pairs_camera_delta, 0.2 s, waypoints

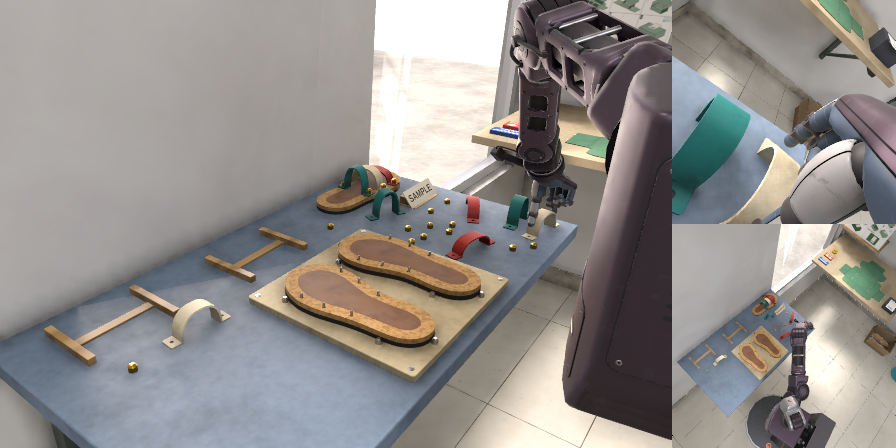R 406 -18 1141, 0 90 44, 73 -30 61, 51, tips 13 -4 105, 13 82 106, 5 37 63, -9 34 56, -18 33 50. Base. Camera 513, 2 -90 -44

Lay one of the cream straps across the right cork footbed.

position x=+1 y=+8 z=+4 rotation rx=+0.2 ry=-0.8 rz=+0.0 grip=-4 thumb thumb_x=+0 thumb_y=+2 thumb_z=+0 index index_x=+0 index_y=-3 index_z=+0 middle middle_x=+0 middle_y=+0 middle_z=+0 ring ring_x=+0 ring_y=+0 ring_z=+0 little little_x=-1 little_y=+0 little_z=+0 | base forward=+0 left=+1 turn_left=+0.0
